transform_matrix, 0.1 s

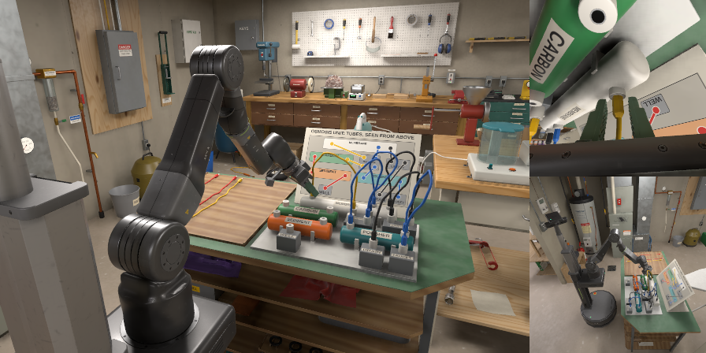R 698 -155 975, 45 -45 -78, 70 72 -1, 26. Base. Camera -433 -467 1445, 86 37 -33, 39 -92 -2
matrix: -0.560 0.697 0.448 0.698 0.536 0.717 -0.445 -0.155 -0.631 -0.009 -0.775 0.975; gripper: 0.026
base: 0.000 0.000 0.000

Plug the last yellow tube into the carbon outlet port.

matrix: -0.560 0.697 0.447 0.694 0.537 0.717 -0.445 -0.151 -0.631 -0.009 -0.776 0.982
